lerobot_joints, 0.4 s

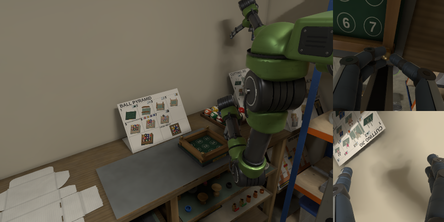R joints 13 85 49 -39 -109 -80, 813 -455 541, 56 -12 -82, 47 86 20, 126, tips 0 -75 146, 12 74 147, -12 74 147. L joints -28 8 115 30 -99 132, 444 -26 89, 2 6 -100, 5 -100 -6, 4, tips 0 10 144, 12 -13 146, -12 -10 146. Torso joints 647. Base. Camera -251 716 741, 80 -42 -43, -49 -87 -8
{"right_j1.pos": 12.9, "right_j2.pos": 84.8, "right_j3.pos": 48.7, "right_j4.pos": -39.2, "right_j5.pos": -108.7, "right_j6.pos": -80.4, "right_grip.pos": 100, "right_thumb_x.pos": 0.0, "right_thumb_y.pos": -74.9, "right_thumb_z.pos": 145.6, "right_index_x.pos": 11.5, "right_index_y.pos": 73.7, "right_index_z.pos": 146.7, "right_middle_x.pos": -11.5, "right_middle_y.pos": 73.7, "right_middle_z.pos": 146.7, "left_j1.pos": -28.3, "left_j2.pos": 8.3, "left_j3.pos": 114.6, "left_j4.pos": 30.4, "left_j5.pos": -99.2, "left_j6.pos": 132.2, "left_grip.pos": 4, "left_thumb_x.pos": 0.0, "left_thumb_y.pos": 10.2, "left_thumb_z.pos": 144.1, "left_index_x.pos": 11.5, "left_index_y.pos": -12.5, "left_index_z.pos": 146.2, "left_middle_x.pos": -11.5, "left_middle_y.pos": -10.2, "left_middle_z.pos": 145.9, "t1.pos": 646.9, "forward.pos": 0.0, "left.pos": 0.0, "turn_left.pos": 0.0}

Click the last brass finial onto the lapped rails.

{"right_j1.pos": 12.9, "right_j2.pos": 84.9, "right_j3.pos": 48.4, "right_j4.pos": -39.2, "right_j5.pos": -108.6, "right_j6.pos": -80.3, "right_grip.pos": 100, "right_thumb_x.pos": 0.0, "right_thumb_y.pos": -74.8, "right_thumb_z.pos": 145.6, "right_index_x.pos": 11.5, "right_index_y.pos": 73.6, "right_index_z.pos": 146.8, "right_middle_x.pos": -11.5, "right_middle_y.pos": 73.6, "right_middle_z.pos": 146.8, "left_j1.pos": -28.2, "left_j2.pos": 8.5, "left_j3.pos": 114.6, "left_j4.pos": 30.4, "left_j5.pos": -99.4, "left_j6.pos": 132.3, "left_grip.pos": 9, "left_thumb_x.pos": 0.0, "left_thumb_y.pos": 14.0, "left_thumb_z.pos": 144.3, "left_index_x.pos": 11.5, "left_index_y.pos": -16.8, "left_index_z.pos": 146.6, "left_middle_x.pos": -11.5, "left_middle_y.pos": -14.2, "left_middle_z.pos": 146.1, "t1.pos": 646.9, "forward.pos": 0.2, "left.pos": 0.2, "turn_left.pos": 0.0}
